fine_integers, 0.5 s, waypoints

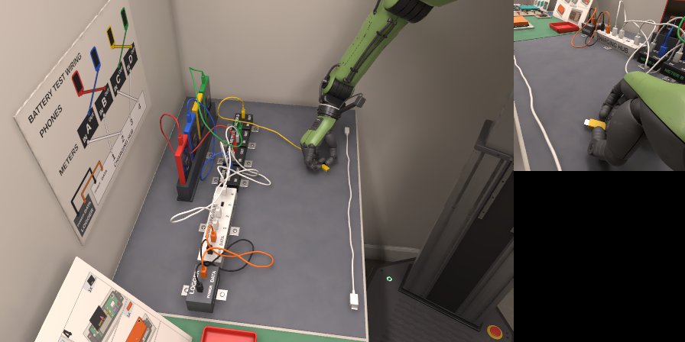R 79 -444 2, 26 44 -86, 89 -44 4, 3, tips 17 32 107, 18 61 108, 6 39 97, -10 40 66. Base. Camera 838 -174 824, -58 -37 -73, -54 84 0
7943,-44428,182,-23833,-14960,-6851,333,1739,3166,10665,1816,6143,10776,608,3856,9674,-1013,4038,6629,0,0,0

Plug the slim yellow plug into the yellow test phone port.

7915,-44333,-435,-24011,-15012,-6183,480,1735,3158,10666,1797,6159,10804,522,4097,9975,-1012,3975,6620,1,0,-2
